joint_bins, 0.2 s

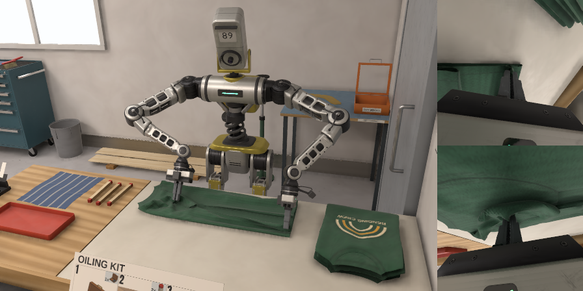R joints 69 45 -117 118 -164 66 103, 407 -171 840, 56 0 -83, 1 100 0, 4. L joints 65 63 -104 101 -144 40 158, 469 324 827, 50 0 -87, 87 0 50, 4. Torso joints 487. Base. Camera 1728 499 1729, -86 -30 -40, -31 95 -4

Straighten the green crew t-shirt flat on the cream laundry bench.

128 128 127 128 128 128 129 0 128 128 128 128 128 128 128 0 128 128 128 128
